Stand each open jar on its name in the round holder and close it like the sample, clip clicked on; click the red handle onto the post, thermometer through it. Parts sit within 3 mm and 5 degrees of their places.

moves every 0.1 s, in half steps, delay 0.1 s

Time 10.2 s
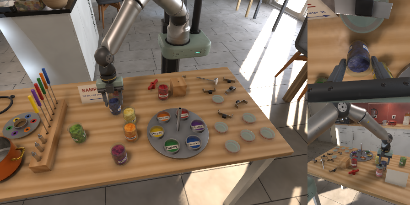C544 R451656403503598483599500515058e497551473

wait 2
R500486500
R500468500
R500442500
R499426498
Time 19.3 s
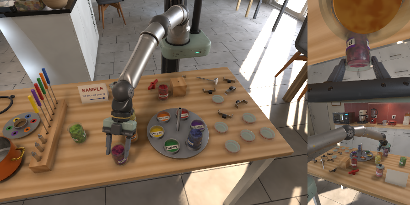C544 R464655335487577437598500480058e505586453

R526454511
R539444519
R554434527
R566430530500500500500
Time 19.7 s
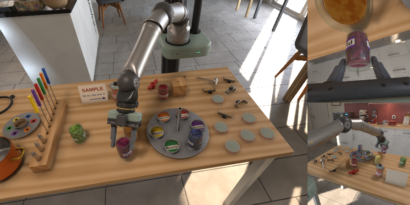C544 R471644338487577437598500480058e509574455

R573430532
R575434531
R579442524
R585456511
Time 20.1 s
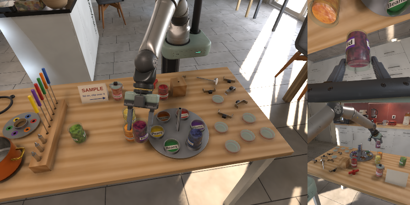C544 R487630345487576437598500480058e520554462

R592472499
R597482489e575492498
R601490481
R603496481
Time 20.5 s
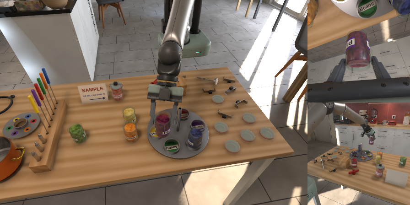C544 R508624345488577437598500480058e534547464

R595498496
R586498515
R575498540
R565498561
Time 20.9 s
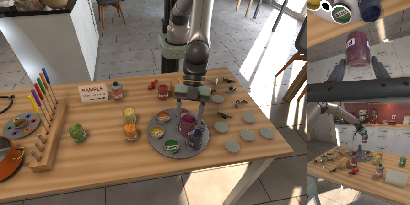C544 R528624345487576437598500480058e548547465

R556498579
R550500587
R544512581
R536528568
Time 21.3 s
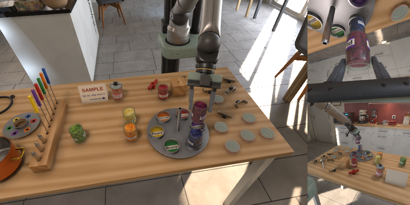C544 R540624363488576437598500480058e558536477

R522548545
R515562527
R509568514
R502562508
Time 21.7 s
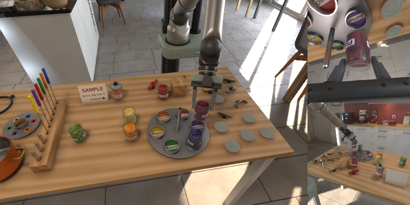C544 R545636372487577437598500480058e562534480

R501546502
R501530502
R501514502
R500504500
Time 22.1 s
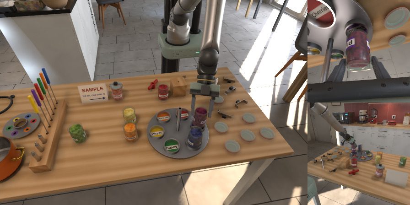C544 R546645373487577437598500480058e562538475

R500500500
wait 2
R500504500
R500510500
R500520500
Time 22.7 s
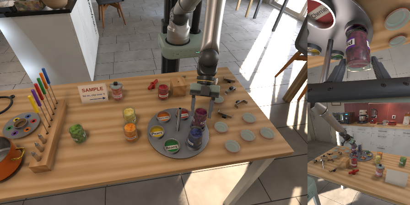C544 R546646372488577437598500480058e562539475

R500528500
R500524500
R501514502
hold
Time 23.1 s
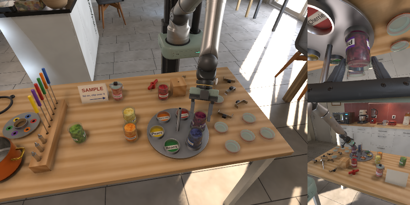C544 R545651372487577437598500480058e562542472

hold
R500500500
hold
R500502500500500500518
hold
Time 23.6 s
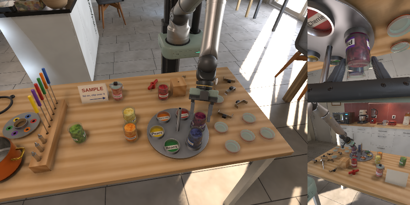C544 R546652372487577437598500480058e562542472

hold
hold
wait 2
R500486500
R498470501
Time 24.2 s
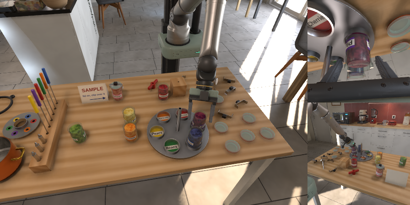C544 R546652372487577437598500480076e562542472

R496454508504502499500
R490448516510506497503
R478454536516508497500
R465468555522510495500
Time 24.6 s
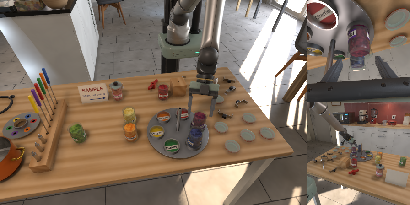C544 R544643374487579440598500478079e562537477

R455480571525514492500
R448490581529516491500
R444496589531514491500
R440502590531514491500
